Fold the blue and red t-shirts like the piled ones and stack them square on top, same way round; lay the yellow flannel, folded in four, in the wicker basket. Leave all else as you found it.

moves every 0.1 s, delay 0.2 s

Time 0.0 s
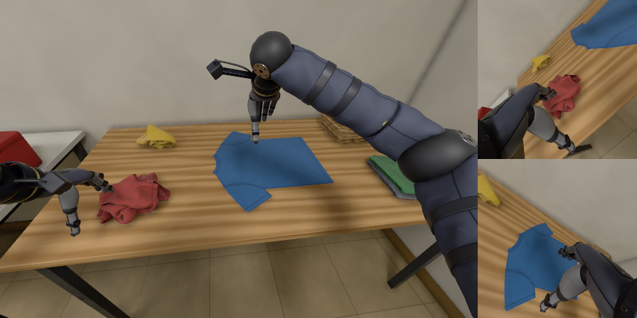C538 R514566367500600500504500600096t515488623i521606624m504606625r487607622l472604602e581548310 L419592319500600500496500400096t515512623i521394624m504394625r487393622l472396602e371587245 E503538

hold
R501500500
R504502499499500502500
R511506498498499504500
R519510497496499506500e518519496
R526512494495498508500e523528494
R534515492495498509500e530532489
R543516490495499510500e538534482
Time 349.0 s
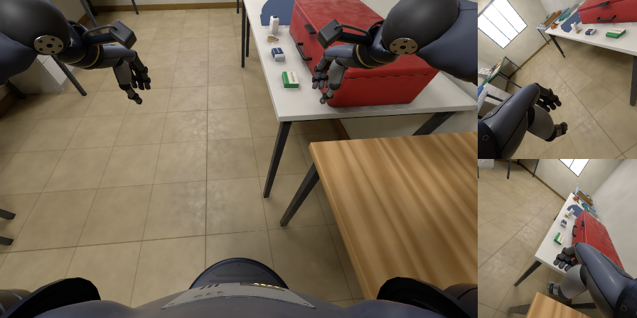C555 R553574351494600507494493600036t515521624i521572625m504572625r488572621l472575610e627542284 L443574350505600506496507400036t515478624i521428625m504428625r487427622l472425609e376548276 E500555

B504500461
B506500455
R501500500 B507500448
B507500443
L501500501 B507500437
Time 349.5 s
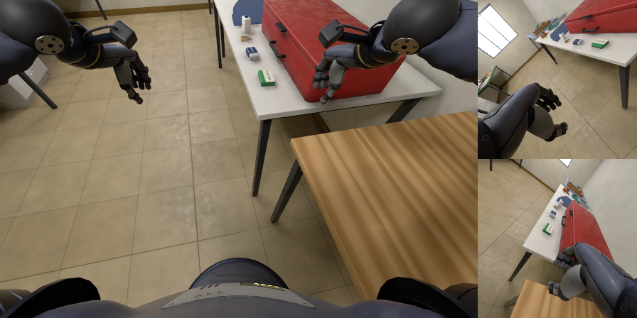C555 R553574351494600507494493600036t515521624i521572625m504572625r488572621l472575610e627542283 L443574350505600506496507400036t515478624i521428625m504428625r487427622l472425609e376547277 E500555

R501500499 B508499432
B509499428
L501500500 B509499425
B509499422
B510499419
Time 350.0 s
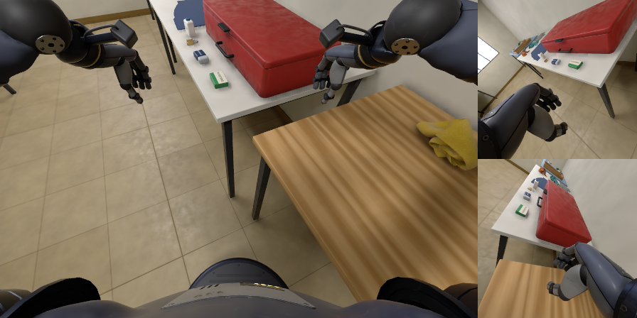C555 R554574351494600507494493600036t515521624i521572625m504572625r488572621l472575610e628542283 L444574350505600506496507400036t515478624i521428625m504428625r487427622l472425609e376547277 E500555

R501499499 B511499417
B510499416
B510499415
B510499415
B510499416
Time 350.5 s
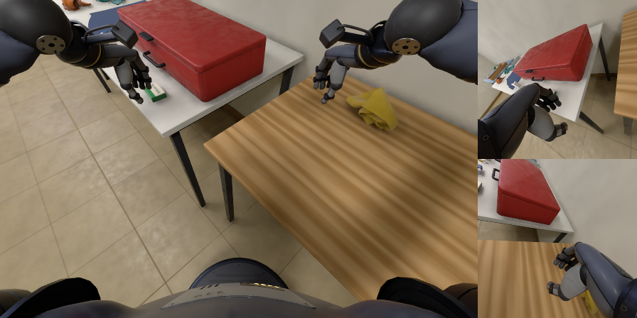C555 R554574350494600507494493600036t515521624i521572625m504572625r488572621l472575610e628542282 L444574350505600506496506400036t515478624i521428625m504428625r487427622l472425609e376547276 E500555

B510499418
B510499420
B510499422
B509499426
B508499430
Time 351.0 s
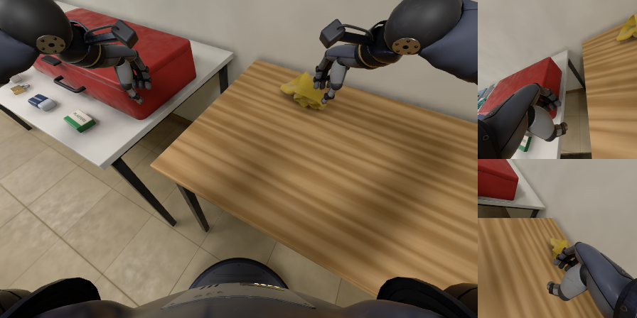C555 R554574351494600507494493600036t515521624i521572625m504572625r488572621l472575610e628542282 L444574350505600506496506400036t515478624i521428625m504428625r487427622l472425609e376547277 E500555

B508499435
B508499440
R499500500 B507499445
L499500500 B505499451
B505499457
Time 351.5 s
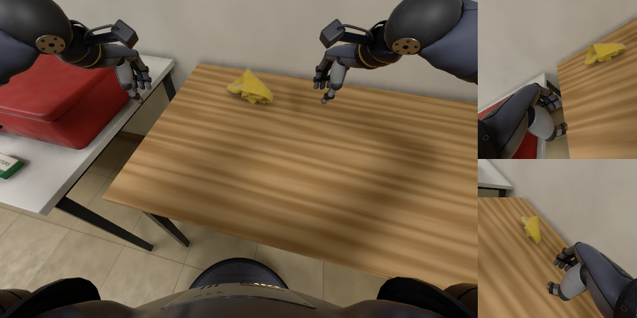C555 R554574351494600507494493600036t515521624i521572625m504572625r488572621l472575610e627542283 L444574350505600506496506400036t515478624i521428625m504428625r487427622l472425609e376547277 E500555

B504500464
R499500500 L499500499 B503500471
B502500478
B502500485
R499499500 L499500499 B501500493
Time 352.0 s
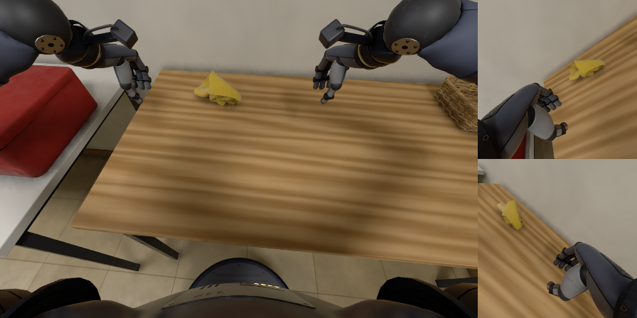C555 R554574351494600507494493600036t515521624i521572625m504572625r488572621l472575610e627542283 L443574350505600506496506400036t515478624i521428625m504428625r487427622l472425609e376547276 E500555

hold
R499500500
hold
hold
L505503505504501500500t500502500i500498500m500499500r500499500l500498500
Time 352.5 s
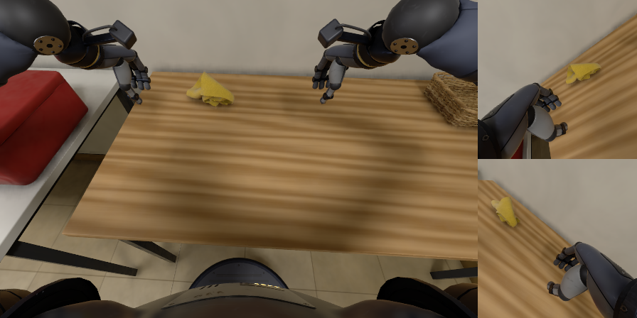C555 R553574351494600507494493600036t515521624i521572625m504572625r488572621l472575610e627542283 L443574350505600506496507400036t515478624i521428625m504428625r487427622l472425609e376548276 E500555

L510506511508501499500t500504500i500496500m500496500r500496500l500496500
L515511517513501499500t500504500i500496500r500496500l500496500
L518514522516502499500t500503500i500497500m500497500l500497500
L520516523517503499500t501504500i500496500m500496500r500496500l500496500
L520516524517502499500
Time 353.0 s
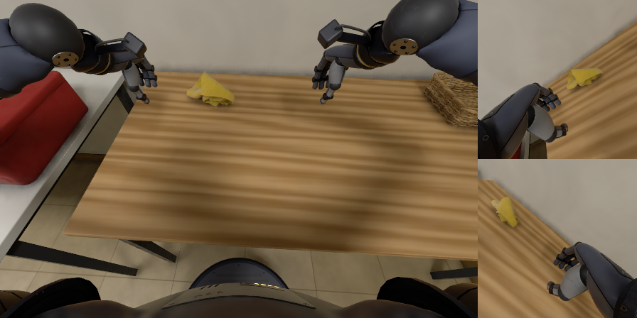C555 R553574351494600507494493600036t515521624i521572625m504572625r488572621l472575610e627542283 L447577354506598517495517402042t514482624i521425625m504424625r487424622l472422609e377550278 E500555

L519517524517502499500t500505500i500496500m500496500r500495500l500496500
L518519525517502499500i500497500r500497500
L518521525517502499500t500505500i500496500m500496500r500496500l500496500
L518522526518501499500t500503500e514527512
L518524528519500499500t500504500i500496500m500496500r500496500l501496500e518531513
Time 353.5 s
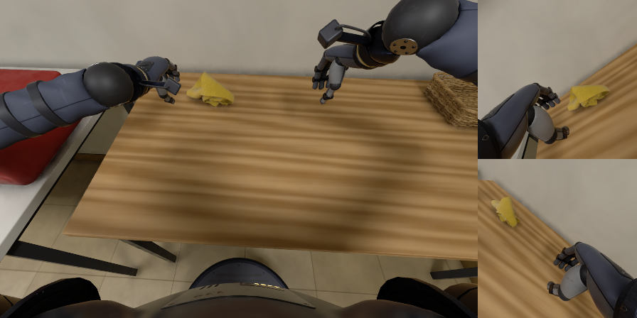C555 R553574351494600507494493600036t515521624i521572625m504572625r488572621l472575610e627542283 L457585369508589546491546412053t515487624i521419625m504419626r487418622l472416609e381560284 E500555

L518526529519500499500i500497500e521535512
L517526528518499499500t500503500i500496500m500497500r500497500l501498500
L514523526516499499500i500498500l500499500
L510520522512499499500
L507516519509500499500t500501500
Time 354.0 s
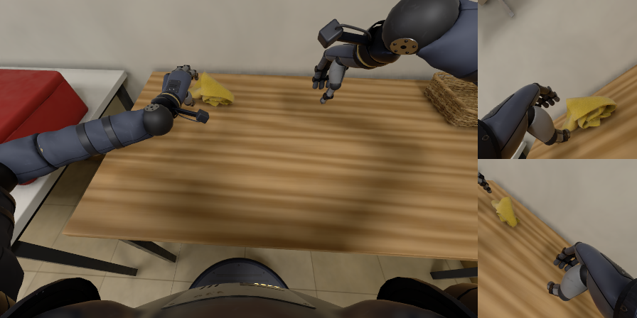C555 R553574351494600507494493600036t515521624i521572625m504572625r488572621l472575610e627542283 L467598385509569572492572431063t515492624i521414625m503415626r487414622l473411609e391577290 E500555

L505512516507500499500
L503510513505500499500
L501507509
L500504506501500500500
hold
